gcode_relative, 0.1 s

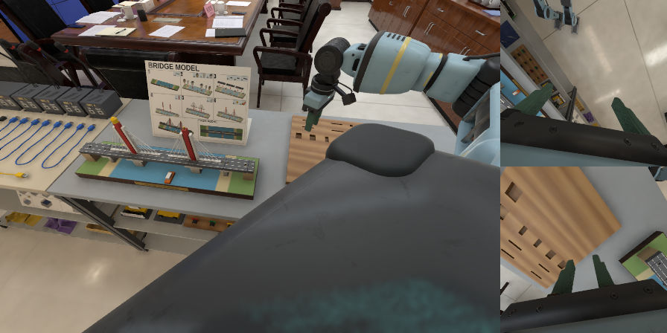R 402 -522 983, -1 0 -100, -20 98 1, 34. L 358 304 1180, 0 0 -100, 0 100 0, 110. Base. Head -38 51. Camera 123 -47 1393, 50 -39 -78, -61 -79 0

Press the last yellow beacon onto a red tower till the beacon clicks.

T1 G91 G1 X-7.3 Y-26.9 Z-4.2 A-0.1 B-0.2 C3.1 S33.8
